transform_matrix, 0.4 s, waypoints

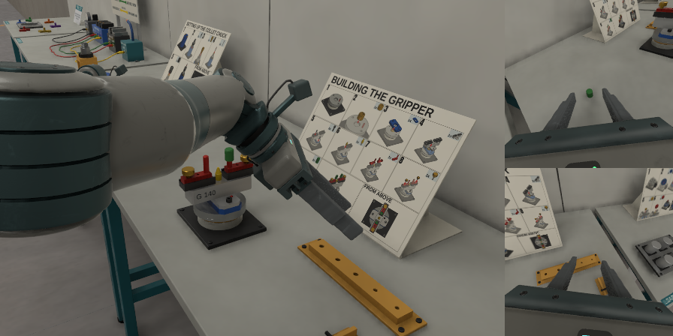R 649 -499 986, 63 -32 -71, -45 -89 0, 60. L 637 293 862, 62 -52 -60, -64 -77 0, 66. Base. Camera 229 -941 1353, 45 78 -43, 87 -50 0
right matrix: 0.633 -0.455 0.626 0.649 -0.324 -0.891 -0.319 -0.499 0.703 -0.001 -0.712 0.986; gripper: 0.060
left matrix: 0.459 -0.641 0.616 0.637 -0.379 -0.768 -0.517 0.293 0.804 0.004 -0.595 0.862; gripper: 0.066
base: 0.000 0.000 0.000

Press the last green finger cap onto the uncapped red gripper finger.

right matrix: 0.624 -0.465 0.627 0.654 -0.330 -0.885 -0.328 -0.547 0.708 -0.002 -0.706 0.955
left matrix: 0.459 -0.639 0.617 0.639 -0.379 -0.769 -0.514 0.292 0.803 0.002 -0.595 0.861
